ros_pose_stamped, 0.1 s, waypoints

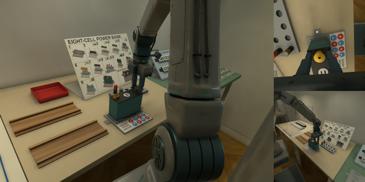R 464 -182 925, 0 0 -100, -100 -4 0, 35. Camera -66 250 1282, 68 -55 -48, -58 -81 12
pose: {position: {x: 0.4644, y: -0.1818, z: 0.9249}, orientation: {x: 0.720, y: -0.694, z: -0.001, w: 0.002}}
gripper: {position: 0.0352}

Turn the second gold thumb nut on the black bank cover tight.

pose: {position: {x: 0.4651, y: -0.1817, z: 0.9255}, orientation: {x: 0.815, y: -0.580, z: -0.001, w: 0.002}}
